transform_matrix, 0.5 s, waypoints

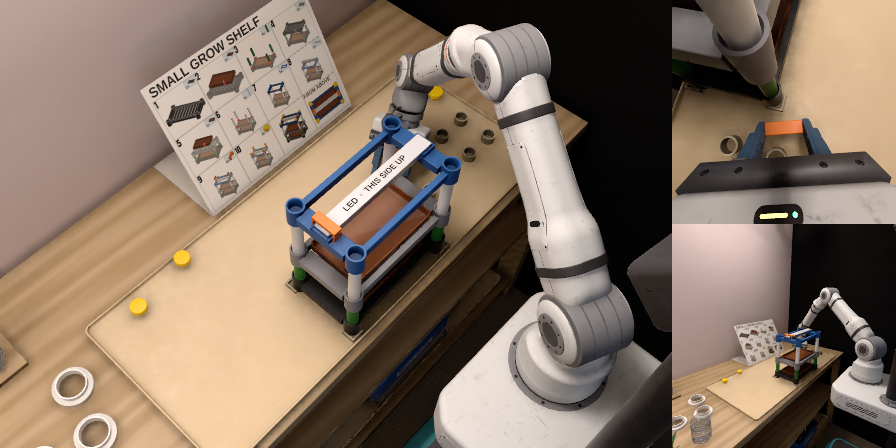R 558 -128 39, -17 47 -87, 94 34 0, 50. Base. Camera -27 625 1286, 39 -40 -83, -71 -70 0
matrix: -0.296 0.939 -0.174 0.558 0.815 0.343 0.467 -0.128 0.498 -0.004 -0.867 0.039; gripper: 0.050
base: 0.000 0.000 0.000

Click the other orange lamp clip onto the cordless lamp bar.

matrix: -0.289 0.942 -0.168 0.554 0.819 0.334 0.466 -0.125 0.496 -0.003 -0.869 0.239; gripper: 0.037
